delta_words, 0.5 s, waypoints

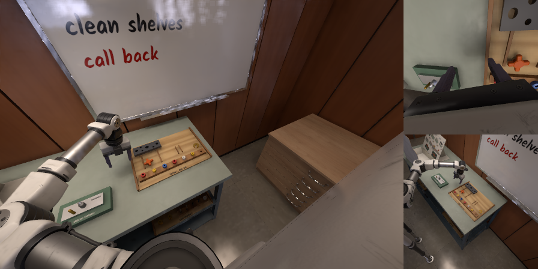R -400 543 399, -14 98 -14, 76 20 62, 76. Base. Camera 637, 0 68 74, 100 0 0

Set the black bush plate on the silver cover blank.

R right 49 away 101 tipaway 9 ccw 53 tipleft 15 B500500500
